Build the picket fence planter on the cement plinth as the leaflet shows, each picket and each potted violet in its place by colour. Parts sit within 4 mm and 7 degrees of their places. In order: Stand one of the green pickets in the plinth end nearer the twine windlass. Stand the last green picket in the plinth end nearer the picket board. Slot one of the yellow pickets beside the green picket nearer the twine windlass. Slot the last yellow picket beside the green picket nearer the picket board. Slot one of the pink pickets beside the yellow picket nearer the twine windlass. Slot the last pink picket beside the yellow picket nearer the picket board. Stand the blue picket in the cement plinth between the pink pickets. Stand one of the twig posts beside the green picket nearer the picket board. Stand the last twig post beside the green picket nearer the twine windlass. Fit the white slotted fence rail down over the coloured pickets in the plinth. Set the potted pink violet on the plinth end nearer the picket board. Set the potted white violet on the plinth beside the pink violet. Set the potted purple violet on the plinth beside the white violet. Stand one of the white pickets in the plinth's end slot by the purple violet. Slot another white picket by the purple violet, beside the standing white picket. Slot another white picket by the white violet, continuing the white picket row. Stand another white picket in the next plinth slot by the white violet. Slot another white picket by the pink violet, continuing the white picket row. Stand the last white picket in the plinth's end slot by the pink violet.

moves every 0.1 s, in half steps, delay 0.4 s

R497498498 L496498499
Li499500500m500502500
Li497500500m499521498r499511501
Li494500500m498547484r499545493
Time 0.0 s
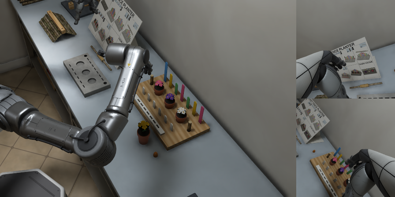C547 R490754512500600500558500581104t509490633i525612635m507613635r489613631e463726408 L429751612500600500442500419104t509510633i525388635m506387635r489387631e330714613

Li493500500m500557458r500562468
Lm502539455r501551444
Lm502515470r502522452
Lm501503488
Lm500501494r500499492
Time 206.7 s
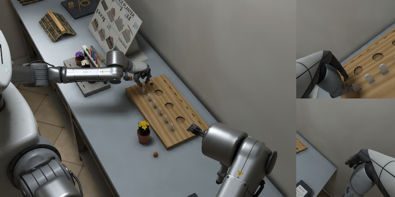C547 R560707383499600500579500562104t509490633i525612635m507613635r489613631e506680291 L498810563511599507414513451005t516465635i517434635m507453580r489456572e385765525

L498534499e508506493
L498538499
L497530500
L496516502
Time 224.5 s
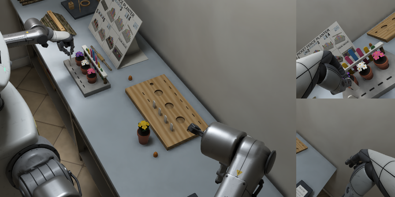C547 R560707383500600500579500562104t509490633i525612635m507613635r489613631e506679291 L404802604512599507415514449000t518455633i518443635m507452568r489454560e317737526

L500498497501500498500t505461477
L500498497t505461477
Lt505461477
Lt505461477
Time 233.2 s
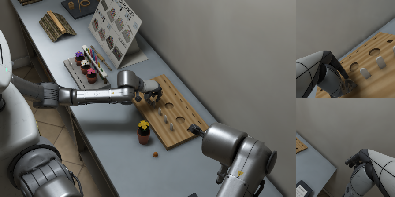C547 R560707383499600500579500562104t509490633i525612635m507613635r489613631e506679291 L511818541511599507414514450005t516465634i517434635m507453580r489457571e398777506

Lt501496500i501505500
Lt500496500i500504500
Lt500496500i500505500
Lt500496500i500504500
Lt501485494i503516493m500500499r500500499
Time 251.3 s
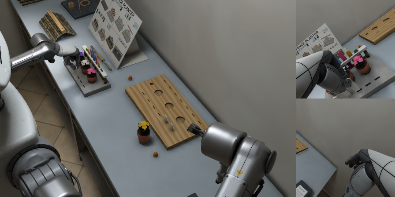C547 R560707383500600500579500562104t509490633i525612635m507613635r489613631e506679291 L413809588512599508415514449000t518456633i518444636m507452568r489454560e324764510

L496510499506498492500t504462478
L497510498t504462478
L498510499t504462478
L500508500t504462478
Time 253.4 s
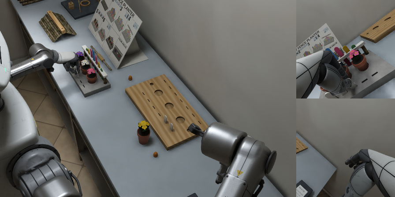C547 R560707383500600500579500562104t509490633i525612635m507613635r489613631e506679291 L413818589521597513417525450000t517457633i518444636m507452568r489454560e325769504

L500496500t500502500i500498499
L500480500t499507501i499492499m500500502r500501504e502500501
L498464499t499508501i499490500m500501508r500501506e496494505
L498452499t499505501i499494501m500501505r500501506e491488508
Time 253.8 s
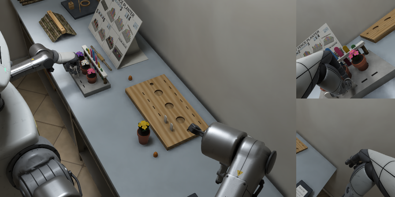C547 R560707383500600500579500562104t509490633i525612635m507613635r489613631e506679291 L413818589521597513417525450000t517459633i517441636m507452568r489454560e325769504

L504442495t500501500m500503505r500501506e493486512
L522430484t500499500i500501500m500502504r500501505e502492514
L543428472499502502500r500501503e516500515
L567448457r500501502
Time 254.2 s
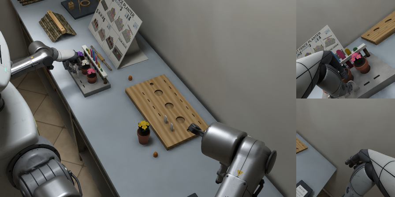C547 R560707383500600500579500562104t509490633i525612635m507613635r489613631e506679291 L413813589521597513417525450007t516466634i517433635m507452573r489455565e324769505

L582474447499500502500m499499502
L590490443
L591496441499500502500
L590498440m500499502
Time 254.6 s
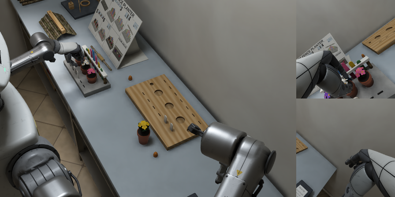C547 R560707383500600500579500562104t509490633i525612635m507613635r489613631e506679291 L420799585520597513417524450005t516466634i517433636m507455577r489456571e324767507

L590498440498502503500
L590498440
L591500441
L591500441499500502500
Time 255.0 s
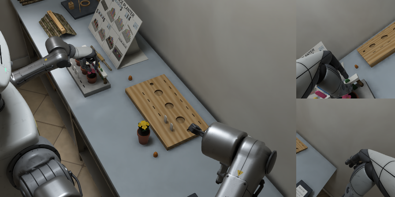C547 R560707383500600500579500562104t509490633i525612635m507613635r489613631e506679291 L440797572519597512417522450006t516465634i517433636m506454579r489457571e337774506

L589498441498500503500
L589498441
L589500441499502502500
L591498441499502502500
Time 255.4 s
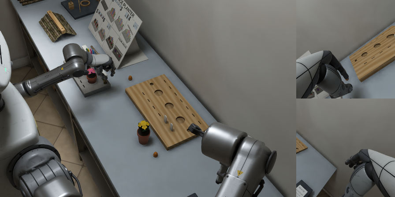C547 R560707383500600500579500562104t509490633i525612635m507613635r489613631e506679291 L460797559517598511416520450006t516466634i517433636m507453581r489457571e353780505

L590498443
L589498441499500502500
L587500443498500503500
L589498441
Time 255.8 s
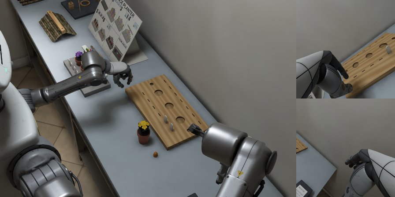C547 R560707383500600500579500562104t509490633i525612635m507613635r489613631e506679291 L480797546515598509415518450006t516466634i517433636m507453581r489457571e372784502

L589498441499502502500e576480492
L589502441e568472509
L583510445e562468517
L569532454498500499500e548470519
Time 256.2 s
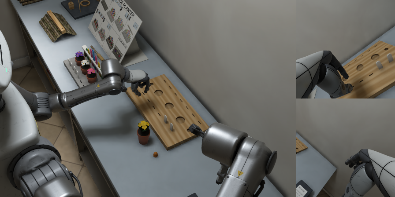C547 R560707383500600500579500562104t509490633i525612635m507613635r489613631e506679291 L500798534513599508415515450006t516466634i517433636m507453581r489457571e390784497

L550550467e533478510
L525552484498500499500e517492500
L508542493e505498504
L496524499e498498506
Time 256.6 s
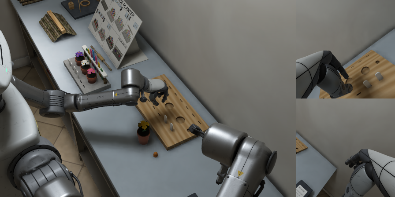C547 R560707383500600500579500562104t509490633i525612635m507613635r489613631e506679291 L519799521512599508414514451006t516465634i517433636m507453581r489457571e406779497

L494506501
hold
hold
hold
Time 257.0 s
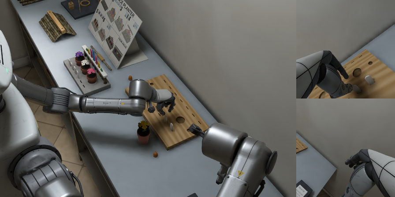C547 R560707383500600500579500562104t509490633i525612635m507613635r489613631e506679291 L525810518511599507414513450006t516465634i517433636m507453581r489457571e410776499

hold
L496498502
hold
L494498501
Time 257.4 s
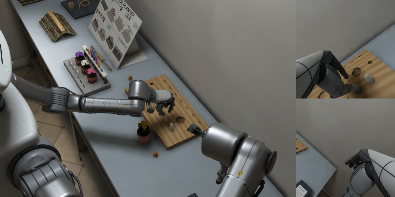C547 R560707383499600500579500562104t509490633i525612635m507613635r489613631e506679291 L525810518512599507414514450006t516465634i517433636m507453581r489457571e409776499

hold
L497498500
hold
L497510500
L499528502
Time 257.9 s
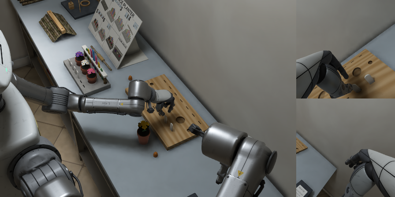C547 R560707383499600500579500562104t509490633i525612635m507613635r489613631e506679291 L525810518512599507414514450006t516465634i517433636m507453581r489457571e409776499

L499536502
L497532500
L496520499
L497508500
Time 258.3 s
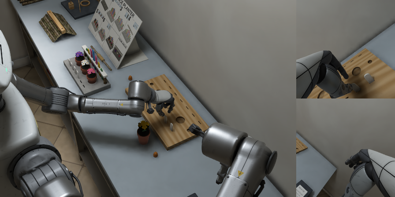C547 R560707383499600500579500562104t509490633i525612635m507613635r489613631e506679291 L525812518512599507414514450006t516465634i517433636m507453581r489457571e409776499

hold
hold
hold
Lt500497500i500504500
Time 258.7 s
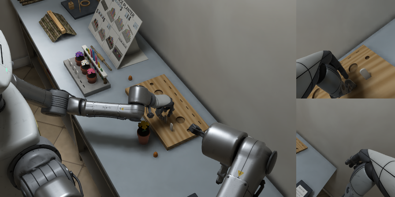C547 R560707383499600500579500562104t509490633i525612635m507613635r489613631e506679291 L525818518512599507414514450006t516465634i517433636m507453581r489457571e409777497

Lt500496500i500505500
Lt501496500i501505500
Lt501496500i501505500
Lt501496500i501505500
Li500505500
Lt500496500i500504499
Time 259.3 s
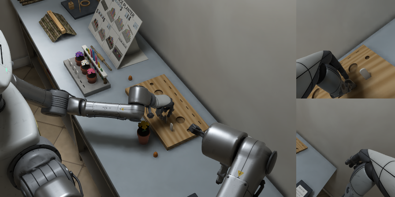C547 R560707383499600500579500562104t509490633i525612635m507613635r489613631e506679291 L525818518512599507414514450002t516463634i517437636m507453581r489457571e409777497

Lt501491497i502511496m500500499r500500499
Lt503475489i505526487m500500497r500500497
Lt505461477i508538475m500500496
L497488500t506459475i509540472r500500497
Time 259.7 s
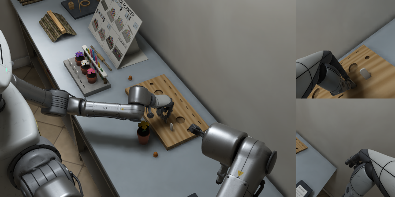C547 R560707383499600500579500562104t509490633i525612635m507613635r489613631e506679291 L525818518512599507414514450000t517459634i518441636m507453581r489457571e409777497

L497472500t506459476i509541472m500500497r500500497
L497458500t505460476m500500497r500500497
L496450499t505461477m500500497r500499497
L490436503t505461477m500500497r500499497
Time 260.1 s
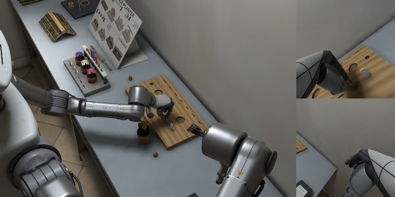C547 R560707383499600500579500562104t509490633i525612635m507613635r489613631e506679291 L525818518512599507414514450000t517457634i518444635m507453578r489457569e409777497

L483418510t505461477m500500497r500499497e502482531
L466412519t505461477m500500497r500499497
L445418534t505461477m500500497
L426438542t505461477m500499497r500499498
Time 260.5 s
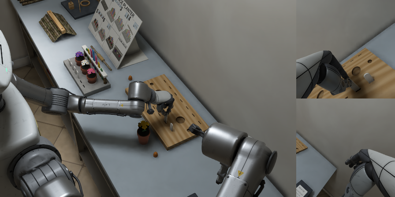C547 R560707383499600500579500562104t509490633i525612635m507613635r489613631e506679291 L525811518512599507414514450000t518456633i518444635m507453574r489456565e409776499

L414460548t505461477r500498499
L409480552t505461477
L405492554t505461477
L404498555t505461477
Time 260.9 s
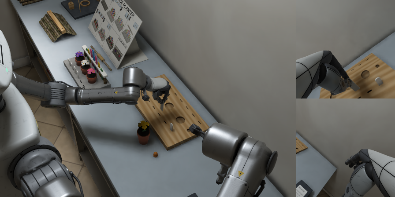C547 R560707383499600500579500562104t509490633i525612635m507613635r489613631e506679291 L518793522513599507414514450000t518456633i518444635m507453570r489455561e405774506

L404498555t505461477
L404498555t505461477e411488526
L405500554500498500500t505461477e410484523
L405500554t505461477e412484517
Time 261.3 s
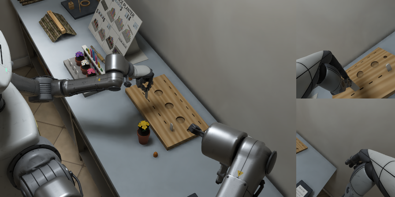C547 R560707383499600500579500562104t509490633i525612635m507613635r489613631e506679291 L499788533512599507414514450000t518456633i518444635m507452568r489453560e389775513

L405500554t504461477
L407498555t504461477
L408498553t504461477
L405500554t504461477
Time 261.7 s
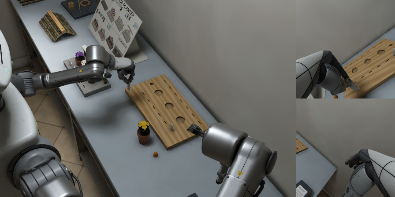C547 R560707383499600500579500562104t509490633i525612635m507613635r489613631e506679291 L479787545513599507415515450000t518456633i518444635m507452568r489453560e369773517

L405500554t504461477
L405498554t504461477
L406498552t504461477
L408500553t504461477
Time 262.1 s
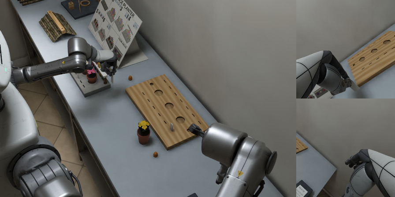C547 R560707383499600500579500562104t509490633i525612635m507613635r489613631e506679291 L459787556513599507415515450000t518456633i518444635m507452568r489453560e350768519

L408500553500498500500t504461477
L413516550t504461477
L425540541t504461477
L447564528t504461477
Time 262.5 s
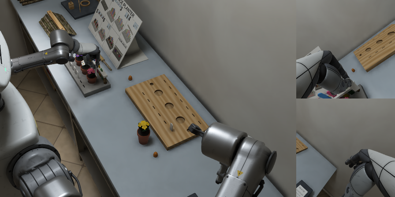C547 R560707383499600500579500562104t509490633i525612635m507613635r489613631e506679291 L439787568512599507415514450000t518456633i518444635m507452568r489453560e331760519

L472580514t504461477
L489578504t504461477
L497558500t504461477i509542471
L500532497t504461477
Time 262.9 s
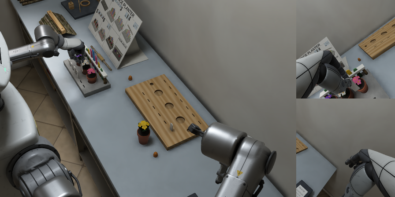C547 R560707383500600500579500562104t509490633i525612635m507613635r489613631e506679291 L421792579513599507415514449000t518456633i518444635m507452568r489453560e319753517

L498512496t504461477
L498500499503500500500t504461477
Lt504461477
L498498499t504461477
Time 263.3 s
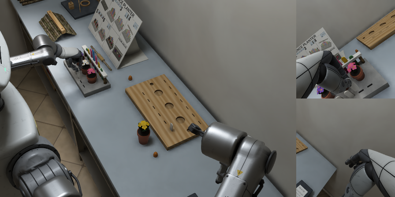C547 R560707383499600500579500562104t509490633i525612635m507613635r489613631e506679291 L418807581512599507415514449000t518456633i518444635m507452568r489453560e319758513

L498502499501500498500t504461477
L498506499502500494500t504461477
L497510498503500492500t504461477
L497510498503500492500t504461477
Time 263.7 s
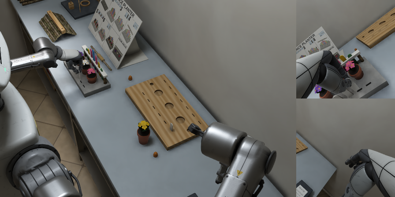C547 R560707383500600500579500562104t509490633i525612635m507613635r489613631e506679291 L418809581512599508415515449000t518456633i518444635m507452568r489453560e319759512

L496510499503500492500t504461477
L496510499503500492500t504461477
L498512499t504461477
L501510498t504461477
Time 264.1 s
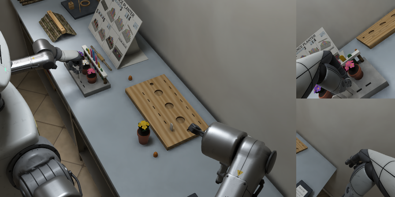C547 R560707383500600500579500562104t509490633i525612635m507613635r489613631e506679291 L418810581516598509416518450000t518456633i518444635m507452568r489453560e319760510

L501508498t504461477
L498508499t504461477
L497508500t504461477
L497510500t504461477
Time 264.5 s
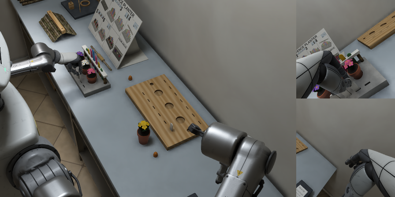C547 R560707383500600500579500562104t509490633i525612635m507613635r489613631e506679291 L417813581520597511417523450000t518456633i518444635m507452568r489453560e319762508

L498510499t504461477
L498508499t504461477
L498508499t504461477
L498508499t504461478
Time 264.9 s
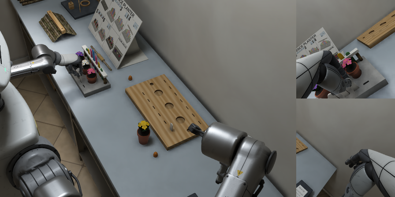C547 R560707383500600500579500562104t509490633i525612635m507613635r489613631e506679291 L418815581520597511417523450000t518456633i518444635m507452568r489453560e319763507

Lt503461478
Lt503461477
Lt503461477
Lt503461477
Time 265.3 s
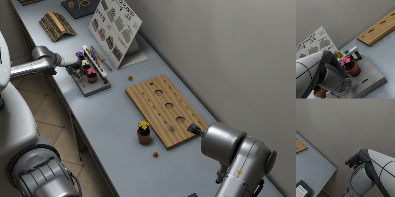C547 R560707383500600500579500562104t509490633i525612635m507613635r489613631e506679291 L418817581520597511417523450000t518456633i518444635m507452568r489453560e320764507

Lt503461478
Lt503461478
L501500498t503461478
Lt503461478
Lt503461478
Lt503461478
Lt503461478
Lt503467483i508537477
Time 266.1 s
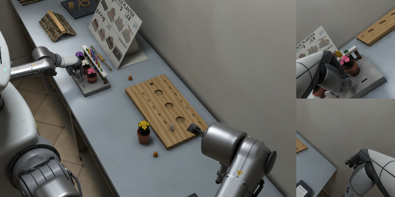C547 R560707383500600500579500562104t509490633i525612635m507613635r489613631e506679291 L418818581520597511417523450000t518456633i518444635m507452568r489453560e320764507

Lt501485494i503517493
L498500499t500500499i500499500
Lt500501500i499499500
hold
Lt500501500i499500499
Lt500501500i499499499
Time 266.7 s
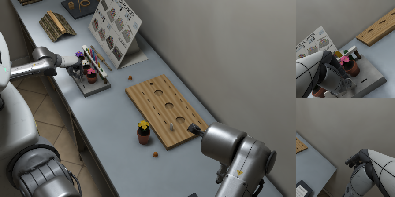C547 R560707383500600500579500562104t509490633i525612635m507613635r489613631e506679291 L418818581520597511417523450000t518456633i520443636m507452568r489453560e320764507

L498484499t499505500i498494499m500500502r500501502
L498468499t499507500i498492499m500500504r500502506
L498452499i499494500m500501504r500503507
L498442499t500502501m500501507r500502507
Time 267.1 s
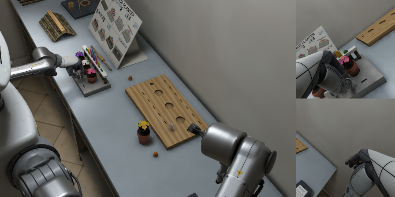C547 R560707383500600500579500562104t509490633i525612635m507613635r489613631e506679291 L418818581520597511417523450000t517458634i519441636m507452568r489453560e320764507

L514430491i500500501m500501506
L534424478m500499504r500500503
L559440461499500502500m500500502
L579470447m500500502e558540503
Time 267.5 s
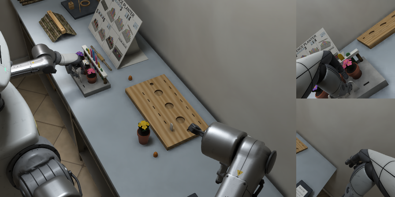C547 R560707383500600500579500562104t509490633i525612635m507613635r489613631e506679291 L418812581520597511417523450006t516465633i517434634m507452572r489455566e319762508

L591488438499500502500m500500502
L592496437m500500502
L594498438500502503500
L592500437
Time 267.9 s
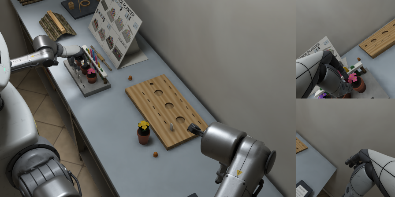C547 R560707383500600500579500562104t509490633i525612635m507613635r489613631e506679291 L425798576520597511417523450006t516465634i517434635m507453578r489456571e321761511

L591498438499500502500
L591498438
L591498438499502502500
L591500438499502502500
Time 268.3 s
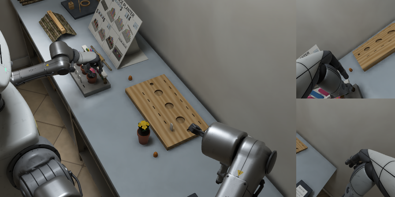C547 R560707383500600500579500562104t509490633i525612635m507613635r489613631e506679291 L445797563518598511416521450005t516465634i517434635m507453580r489456571e337772510

L593500439499500502500
L591498438499500502500
L591498438499502502500
L591498438499502502500
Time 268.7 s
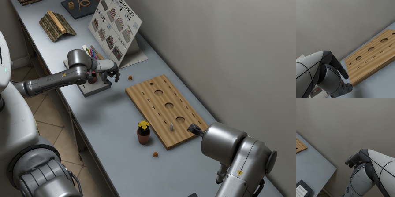C547 R560707383500600500579500562104t509490633i525612635m507613635r489613631e506679291 L466797549516598510416519450005t516465634i517434635m507453580r489456571e356779508

L590498440499500502500
L590498440499500502500
L590498440
L591498438500502500500
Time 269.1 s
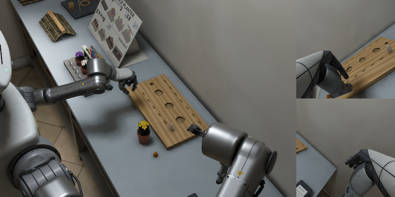C547 R560707383500600500579500562104t509490633i525612635m507613635r489613631e506679291 L486797536515599509415517450005t516465634i517434635m507453580r489456571e376783504

L589500437499502502500e582470497
L588502439e576454525
L577524450e560452533
L560548460498500499500e548464519
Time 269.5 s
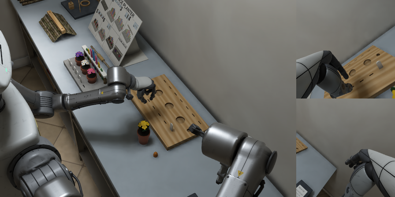C547 R560707383500600500579500562104t509490633i525612635m507613635r489613631e506679291 L507797523513599508415515450005t516465634i517434635m507453580r489456571e396782498

L535554476e528478513
L513546490e511492506
L498528499e500498500
L494512501
